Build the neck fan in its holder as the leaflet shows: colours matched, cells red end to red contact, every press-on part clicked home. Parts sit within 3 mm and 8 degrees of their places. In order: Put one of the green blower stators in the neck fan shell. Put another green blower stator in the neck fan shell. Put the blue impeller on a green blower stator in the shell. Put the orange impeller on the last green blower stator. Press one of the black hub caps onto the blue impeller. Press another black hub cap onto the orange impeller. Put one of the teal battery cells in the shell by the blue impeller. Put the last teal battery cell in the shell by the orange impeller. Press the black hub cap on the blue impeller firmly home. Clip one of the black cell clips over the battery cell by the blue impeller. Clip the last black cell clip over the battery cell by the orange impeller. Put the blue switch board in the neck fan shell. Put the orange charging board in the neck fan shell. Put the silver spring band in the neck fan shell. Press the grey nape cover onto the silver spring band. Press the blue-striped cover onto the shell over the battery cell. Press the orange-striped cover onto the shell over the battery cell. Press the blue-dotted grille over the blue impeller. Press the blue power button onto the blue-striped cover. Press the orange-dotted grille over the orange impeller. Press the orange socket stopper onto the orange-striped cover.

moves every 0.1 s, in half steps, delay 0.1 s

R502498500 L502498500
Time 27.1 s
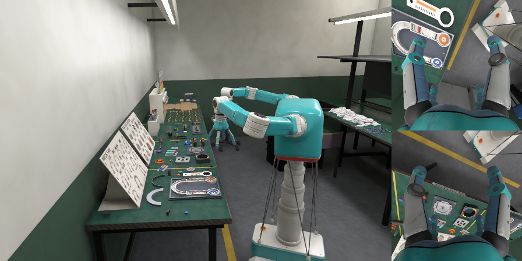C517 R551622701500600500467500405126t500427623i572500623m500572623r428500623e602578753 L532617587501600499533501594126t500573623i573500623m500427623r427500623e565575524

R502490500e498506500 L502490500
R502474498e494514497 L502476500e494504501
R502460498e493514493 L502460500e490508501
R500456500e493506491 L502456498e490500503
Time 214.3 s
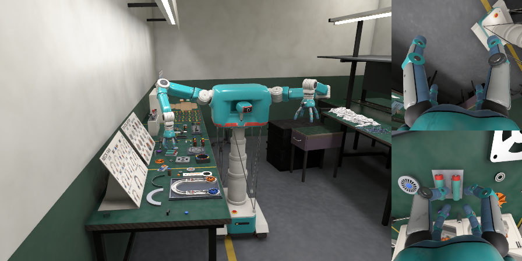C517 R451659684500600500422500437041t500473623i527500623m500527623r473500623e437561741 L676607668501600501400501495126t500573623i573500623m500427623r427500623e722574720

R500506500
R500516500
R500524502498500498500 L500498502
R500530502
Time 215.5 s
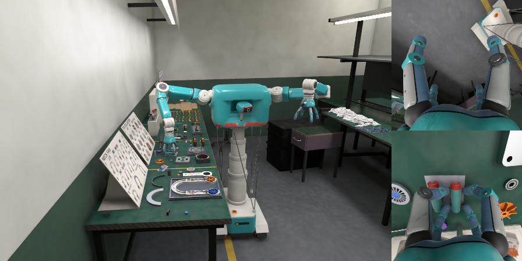C517 R451669684501600499422500437041t500473623i527500623m500527623r473500623e436568738 L676607668501600501400501495126t500573623i573500623m500427623r427500623e722574720

R500498500t500503500i496500500m500496500r504500500
Rt500504500i495500500m500495500r505500500
Ri495500500m500495500r505500500
Rt500504500i495500500m500495500r505500500
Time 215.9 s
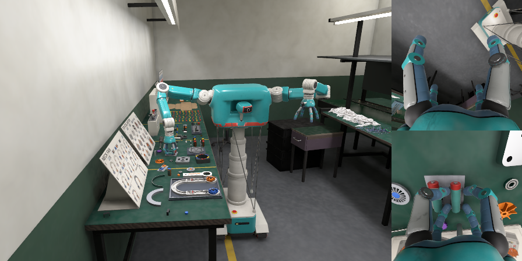C517 R451670684501600499422500437034t500476623i523500623m500524623r476500623e436568738 L676607668501600501400501495126t500573623i573500623m500427623r427500623e722574720

Rt500504501i495500500m500495500r505500500
Rt500504501i495500500m500495500r505500500
Rt500505500i494500500m500497500r506500500
Rt500503498i496500498m500496498r505500498
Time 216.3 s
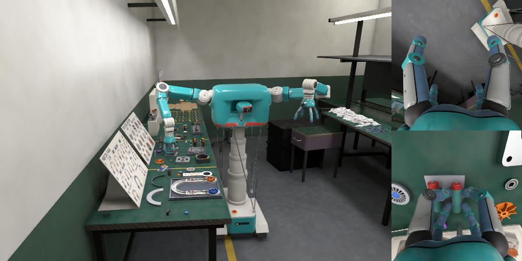C517 R451669684501600499422500437027t500479624i519500624m500520624r480500624e436568738 L676607668501600501400501495126t500573623i573500623m500427623r427500623e722574720

Rt500506497i491500496m500491496r510500495
Rt500509495i487500493m500486493r515500492
Rr514500493
hold
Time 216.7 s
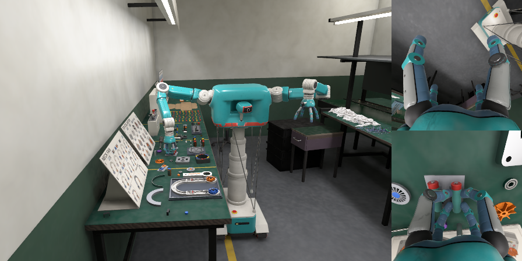C517 R451669684501600499422500437023t500481622i517500623m500518622r482500623e436568738 L677607668501600501400501495126t500573623i573500623m500427623r427500623e722574720

Rt500507497
hold
Rm500488495
R500498502
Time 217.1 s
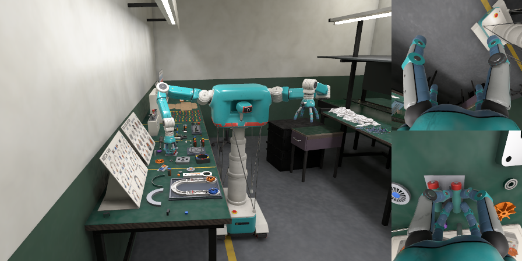C517 R451669684501600499422500437023t500482622i517500623m500518622r482500623e436568738 L676607668501600501400501495126t500573623i573500623m500427623r427500623e722574720

R500492502
R500478502
R500444500500498500500
R502416498500502500500
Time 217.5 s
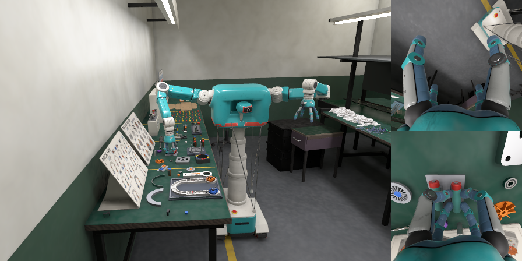C517 R451666684501600500422500437023t500482622i517500623m500518623r482500623e437564740 L676607668501600501400501495126t500573623i573500623m500427623r427500623e722574720

R511418489500516500500
R520438478502530500500
R527464466502546500500
R530484461500560500500
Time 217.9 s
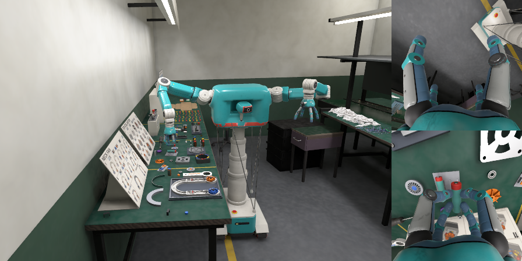C517 R454651681500600500413500450023t500482622i517500623m500518623r482500623e438560741 L676607668501600501400501495126t500573623i573500623m500427623r427500623e722574720

R532494457500564500500
R536496455500566500500
R536498455500566500500
R536498455500566500500
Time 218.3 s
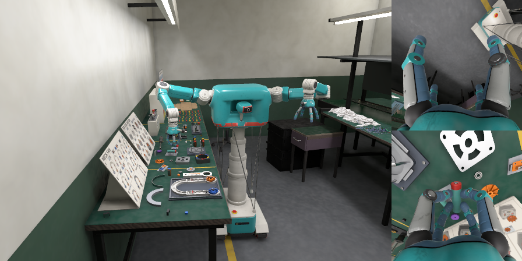C517 R462650671501600500400501496023t500482622i517500623m500518623r482500623e437569733 L676607668501600501400501495126t500573623i573500623m500427623r427500623e722574720

R536496455500564502500
R536496455500564502500e511532449
R536496455500566500500
R536498455500566500500
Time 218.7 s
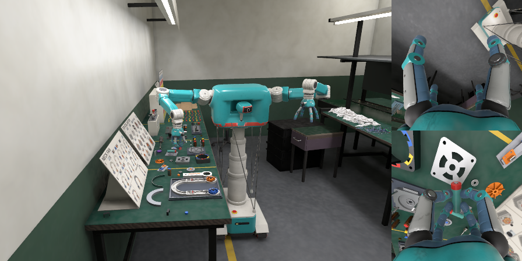C517 R470650661500600500410500543023t500482622i517500623m500518623r482500623e438576723 L676607668501600501400501495126t500573623i573500623m500427623r427500623e722574720

R534498455498566500500
R534496455498566500500
R536496455500566500500
R536498455500564502500
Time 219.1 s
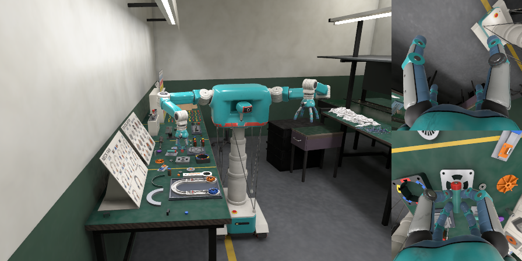C517 R477650651500600500441500581023t500482622i517500623m500518623r482500623e442583712 L676607668501600501400501495126t500573623i573500623m500427623r427500623e722574720

R536498455500564502500
R536496455500566500500
R536496455498566500500
R536496455498566500500
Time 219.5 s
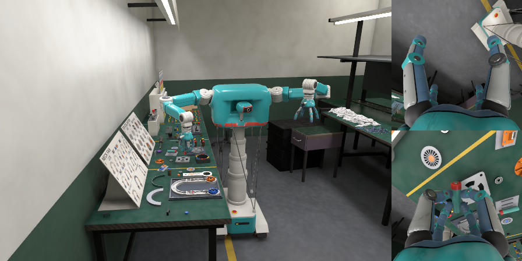C517 R486650640500600500492500600023t500482622i517500623m500518623r482500623e449588702 L676607668501600501400501495126t500573623i573500623m500427623r427500623e722574720

R536496455500566500500
R536496455500564500500
R536496455498564500500
R534496457498562502500
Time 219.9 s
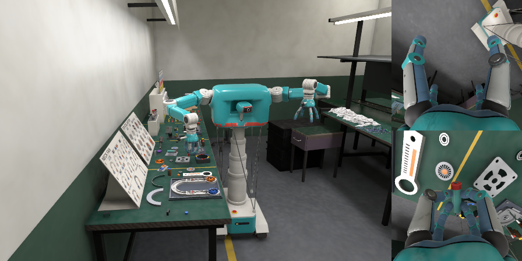C517 R494650630500600500539500592023t500482622i517500623m500518623r482500623e457591693 L676607668501600501400501495126t500573623i573500623m500427623r427500623e722574720

R530496465500552500500
R523496474500538500500
R511498487500524500500
R505496494498512500500
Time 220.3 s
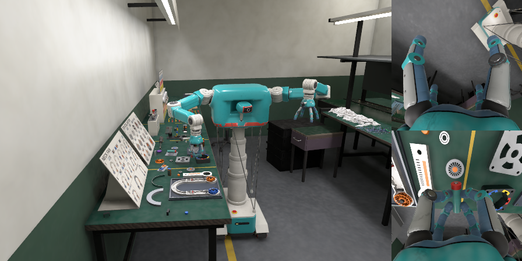C517 R499650624499600500564500577023t500482622i517500623m500518623r482500623e463592687 L676607668501600501400501495126t500573623i573500623m500427623r427500623e722574720

hold
hold
R500498502500500500500
hold
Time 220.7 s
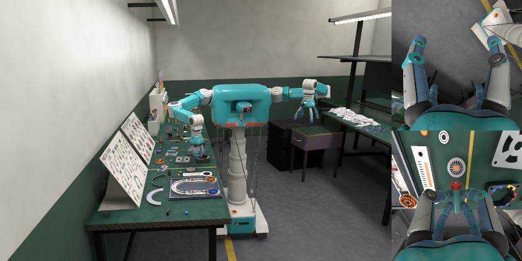C517 R499650623499600500566501575023t500482622i517500623m500518623r482500623e464592687 L676607668501600501400501495126t500573623i573500623m500427623r427500623e722574720

hold
R500496502
hold
R500494504
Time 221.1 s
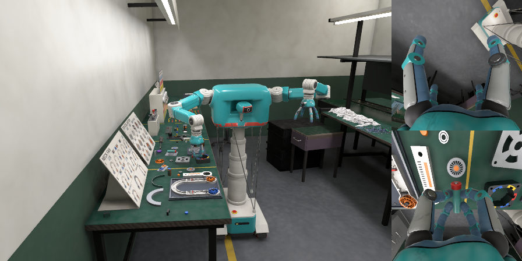C517 R499650623499600500566500575023t500482622i517500623m500518623r482500623e464592687 L676607668501600501400501495126t500573623i573500623m500427623r427500623e722574720

hold
hold
hold
R500498502 B502500501
B510500501
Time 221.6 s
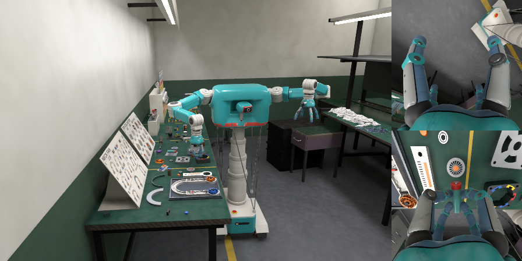C517 R499650624499600500566500575023t500482622i517500623m500518623r482500623e463592687 L676607668501600501400501495126t500573623i573500623m500427623r427500623e722574719

B522500501
L501500494 B534500500
B544500500
B552500500
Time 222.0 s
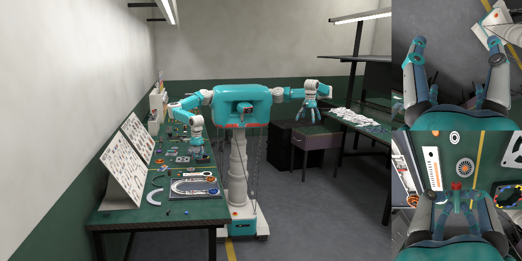C517 R500650610499600500566501575023t500482622i517500623m500518623r482500623e464592673 L677607654501600501400501495126t500573623i573500623m500427623r427500623e723574706

B559500500
B564500500
B566500499
B565500499
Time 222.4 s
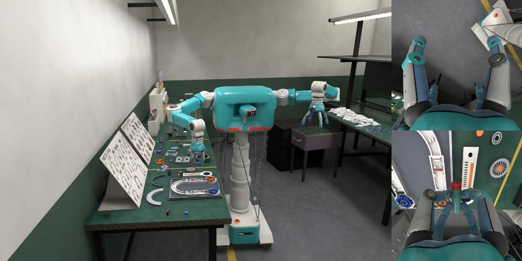C517 R501650583499600500566500575023t500482622i517500623m500518623r482500623e465592647 L678607627501600501400501495126t500573623i573500623m500427623r427500623e724574679

B563500499
B558500499
B551500499
Rt500506497i488501494m499488494r514501493 B541500499
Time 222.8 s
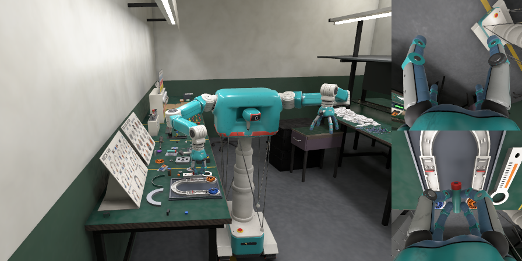C517 R502650561499600500566500575023t500482622i517500623m500518623r482500623e466592622 L679607605501600501400501495126t500573623i573500623m500427623r427500623e725574654

B530500499
B519500500
hold
hold
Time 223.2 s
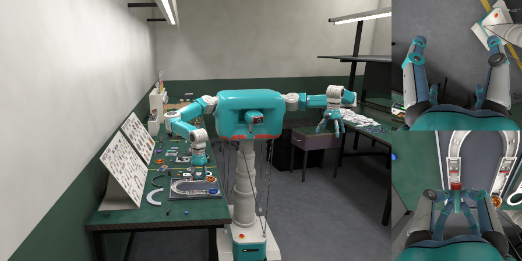C517 R502650550499600500566500575023t500482622i517500623m500518623r482500623e466592614 L680607593501600501400501496126t500573623i573500623m500427623r427500623e725574645

hold
hold
hold
hold
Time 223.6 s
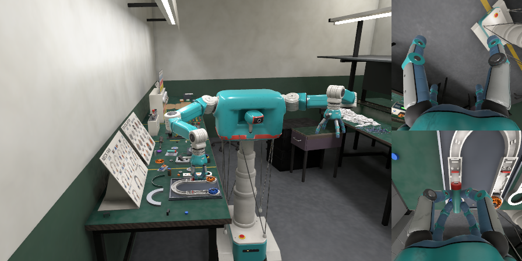C517 R502650550499600500566500575023t500482622i517500623m500518623r482500623e467592614 L680607593501600501400501496126t500573623i573500623m500427623r427500623e725574645

Ri488501494m499488494r513501493
Ri488501494m499488494r513501493
Ri488501494m499488494r513501493
Ri488501495m499488495r513501494
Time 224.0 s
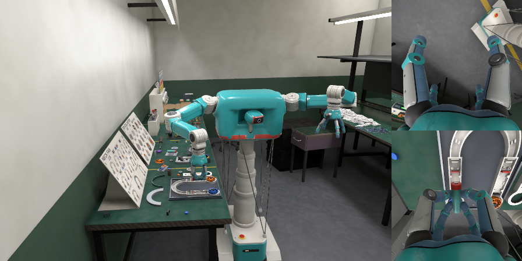C517 R502650550499600500566500575023t500482622i517500623m500518623r482500623e467592614 L680607594501600501400501496126t500573623i573500623m500427623r427500623e725574645

R500500502i489501495m499488495r513501494
R500508500500502500500i489501495m499488495r513501494
R502520498i489501494m499488494r514501493
R502534496500502502500i488501494m499488494r514501493
